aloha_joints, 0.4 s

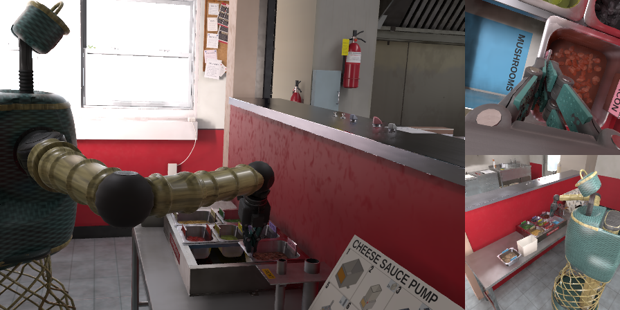R joints 111 87 66 116 103 72 -49, 597 -472 110, 12 31 -94, 96 -26 4, 4. Torso joints 579. Camera -185 -1732 630, 48 86 -17, 87 -48 4
[1.943, 1.523, 1.149, 2.025, 1.792, 1.260, -0.856, 0.03, 0.579]

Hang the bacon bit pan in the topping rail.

[1.942, 1.524, 1.147, 2.025, 1.790, 1.254, -0.861, 0.19, 0.579]
